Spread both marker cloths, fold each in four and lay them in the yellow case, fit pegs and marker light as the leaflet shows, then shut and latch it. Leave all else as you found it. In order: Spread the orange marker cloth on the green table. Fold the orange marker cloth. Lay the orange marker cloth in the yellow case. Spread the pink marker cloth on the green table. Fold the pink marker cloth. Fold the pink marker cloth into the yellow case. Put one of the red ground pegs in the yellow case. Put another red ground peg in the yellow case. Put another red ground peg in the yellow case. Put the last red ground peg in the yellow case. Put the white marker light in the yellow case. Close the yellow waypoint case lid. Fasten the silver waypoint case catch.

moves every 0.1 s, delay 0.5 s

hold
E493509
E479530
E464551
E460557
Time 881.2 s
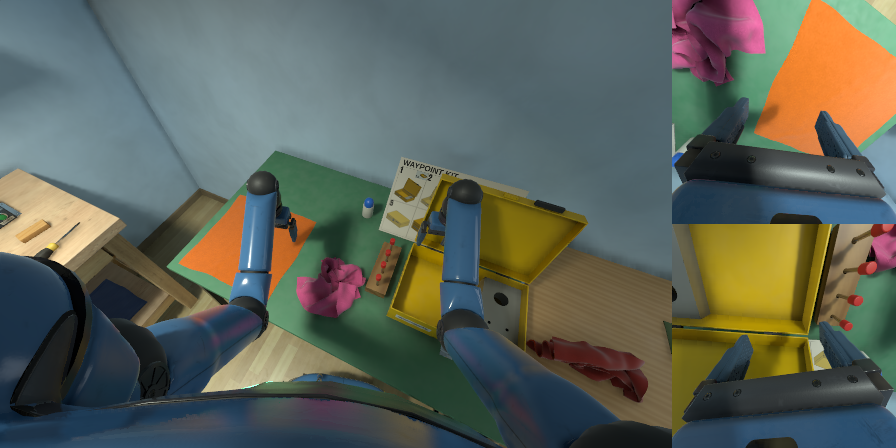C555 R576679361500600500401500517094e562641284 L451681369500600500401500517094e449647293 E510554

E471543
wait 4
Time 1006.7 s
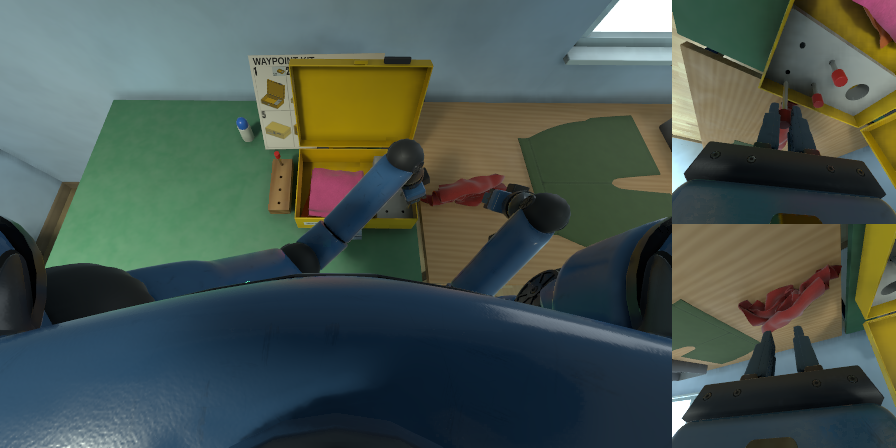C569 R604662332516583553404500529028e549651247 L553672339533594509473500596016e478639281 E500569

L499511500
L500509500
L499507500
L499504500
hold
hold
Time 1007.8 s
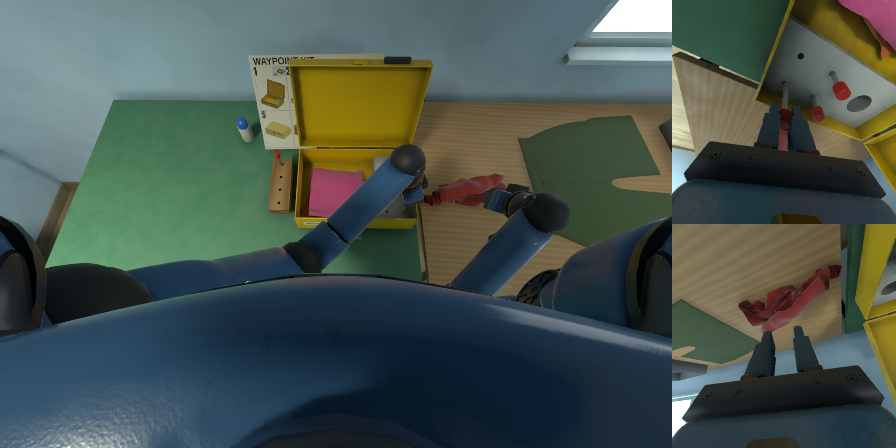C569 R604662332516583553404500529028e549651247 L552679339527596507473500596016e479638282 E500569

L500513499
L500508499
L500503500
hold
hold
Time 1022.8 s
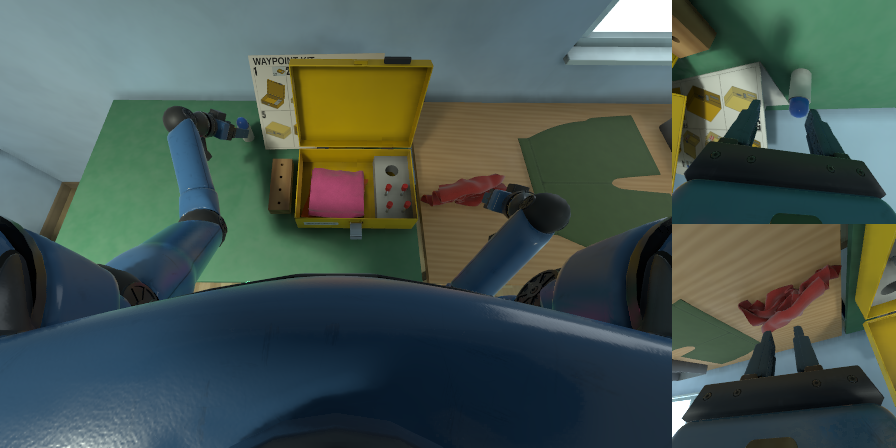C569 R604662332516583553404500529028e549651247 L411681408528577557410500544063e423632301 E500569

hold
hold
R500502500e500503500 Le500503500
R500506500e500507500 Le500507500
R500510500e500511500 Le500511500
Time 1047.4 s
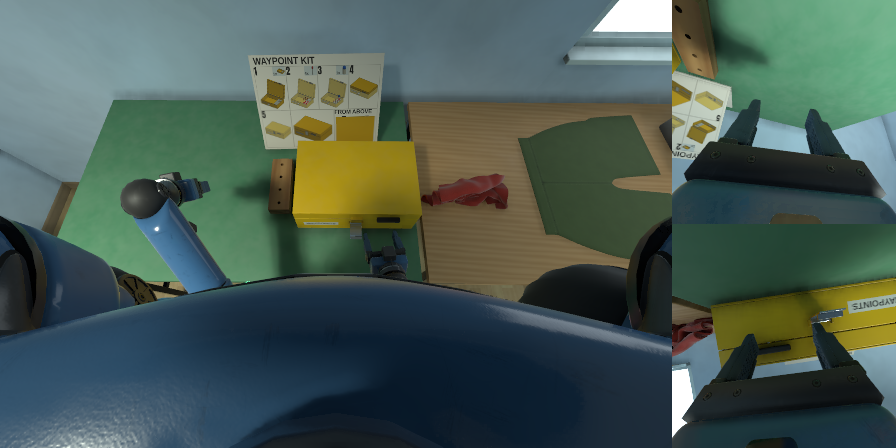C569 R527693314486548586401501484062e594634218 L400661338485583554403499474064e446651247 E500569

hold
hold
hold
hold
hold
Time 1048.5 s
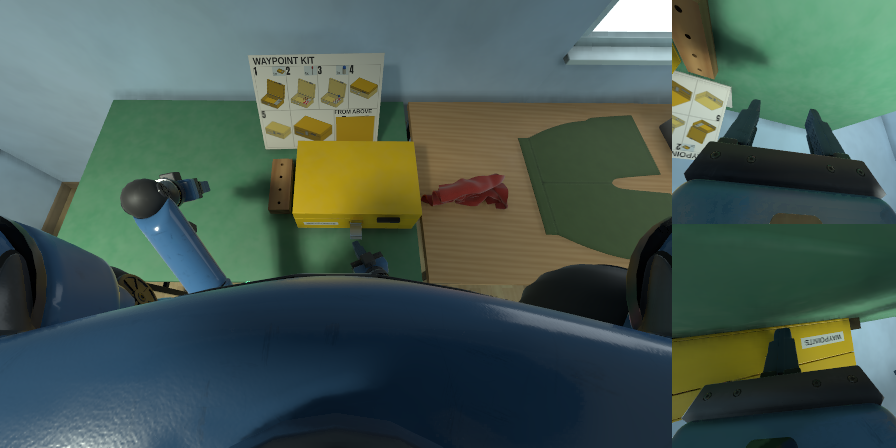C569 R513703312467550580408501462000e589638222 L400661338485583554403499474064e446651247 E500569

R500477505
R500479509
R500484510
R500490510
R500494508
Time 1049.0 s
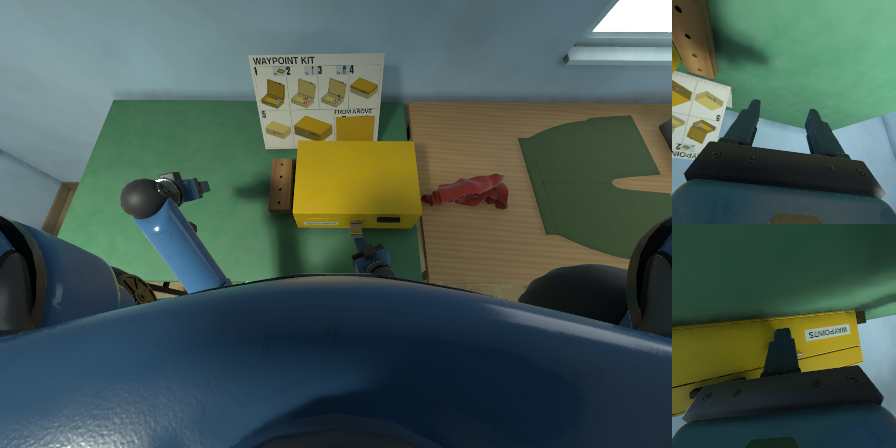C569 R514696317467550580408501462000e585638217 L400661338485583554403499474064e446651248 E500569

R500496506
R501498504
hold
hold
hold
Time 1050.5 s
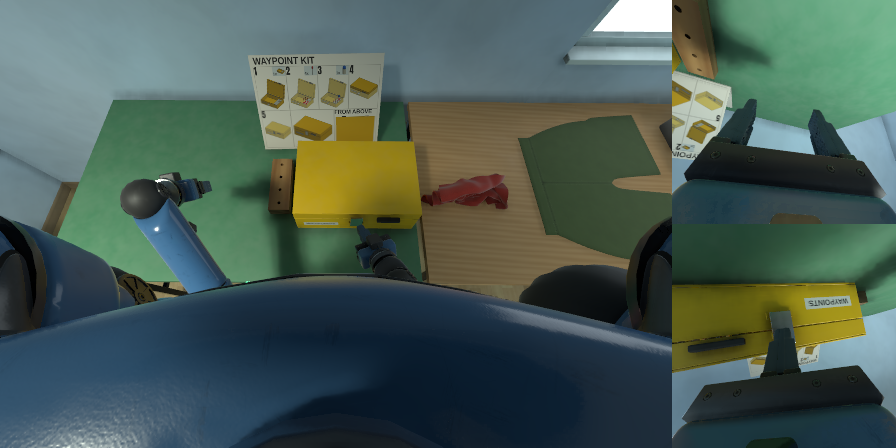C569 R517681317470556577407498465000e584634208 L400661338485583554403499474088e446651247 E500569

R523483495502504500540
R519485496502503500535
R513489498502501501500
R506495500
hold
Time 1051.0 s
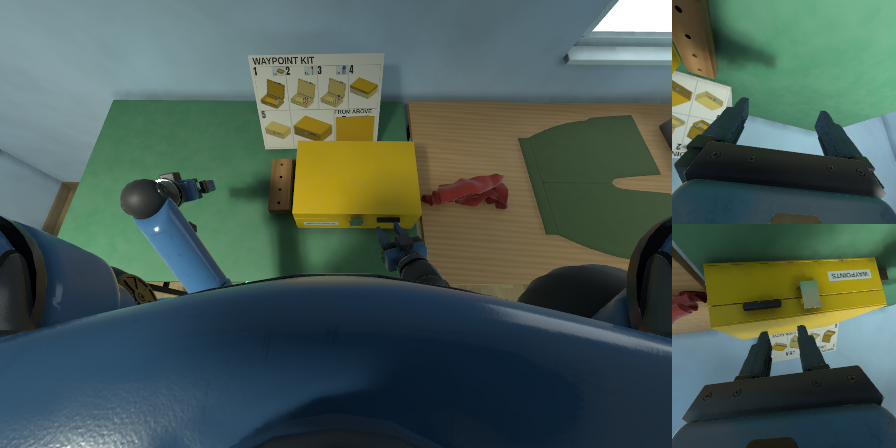C569 R533667313478555580403498475045e574626192 L400661338485583554403499474094e446651247 E500569

R500500500500500500500
L501499500
hold
hold
hold
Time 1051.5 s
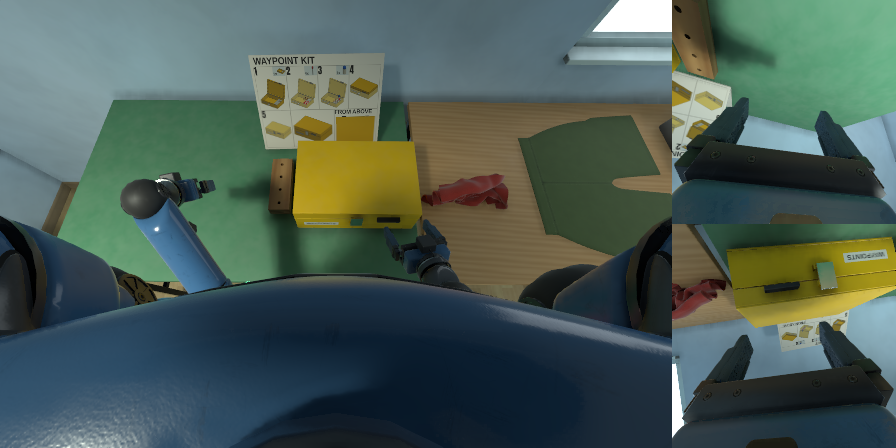C569 R543660311481553583402498479094e545622184 L400661338485583554403499474094e446651247 E500569

hold
hold
hold
hold
hold
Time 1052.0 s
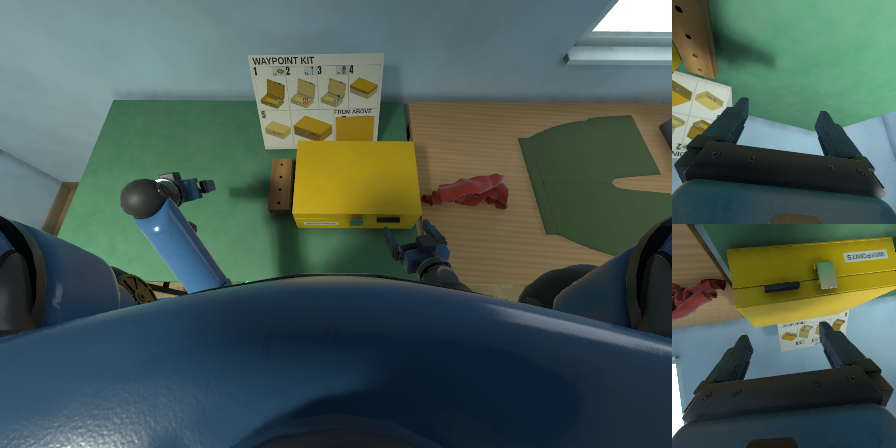C569 R542660311481553583402498479094e546621183 L400661338485583554403499474094e446651247 E500569

hold
hold
hold
hold
hold
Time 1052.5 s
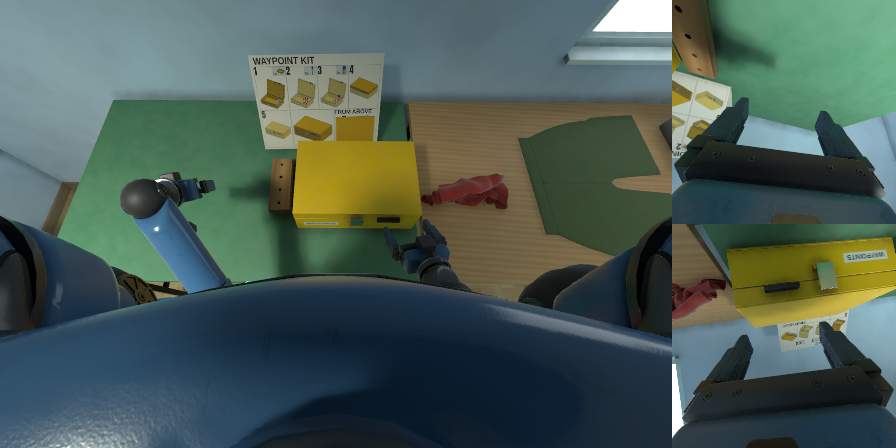C569 R542660311481553583402498479094e546621183 L400661338485583554403499474094e446651247 E500569

hold
hold
hold
hold
hold
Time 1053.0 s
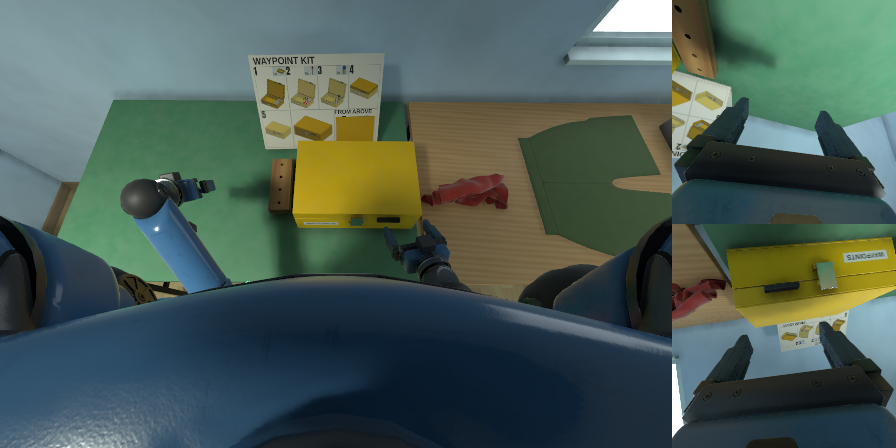C569 R542660311481553583402498479094e546621183 L400661338485583554403499474094e446651247 E500569

done
